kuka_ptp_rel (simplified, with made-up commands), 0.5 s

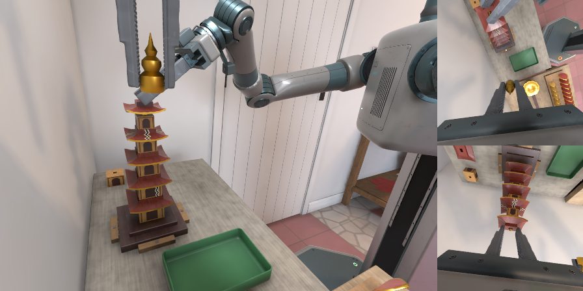R joints 72 -16 -56 84 31 -85 35, 665 318 323, 58 50 -64, -66 75 0, 31. L joints -30 123 37 94 118 -90 141, 542 487 377, 0 1 -100, -88 -47 0, 26. Torso joints 621. Base. Camera 403 718 396, 22 -91 -35, -96 -26 6

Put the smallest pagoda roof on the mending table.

R: PTP_REL {A1 8.23, A2 1.62, A3 0.40, A4 5.22, A5 7.45, A6 -6.16, A7 5.96}
R: GRIP(20.9)
L: GRIP(0.4)
